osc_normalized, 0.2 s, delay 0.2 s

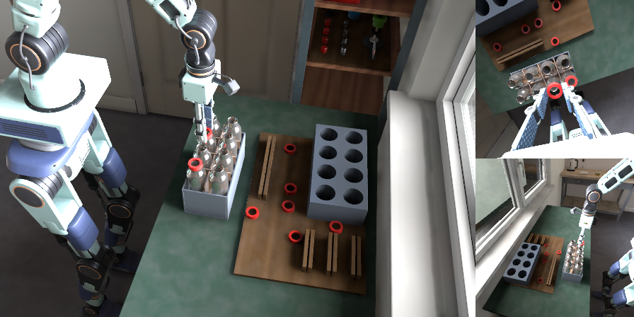R 419 2 261, 1 -1 -100, -8 -100 0, 36. Base. Camera 669 -811 1101, -13 65 -75, 98 21 1

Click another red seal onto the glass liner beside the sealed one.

[0.000, 0.005, -0.024, 0.000, 0.000, 0.000, 0.98, 0.000, 0.000, 0.000]
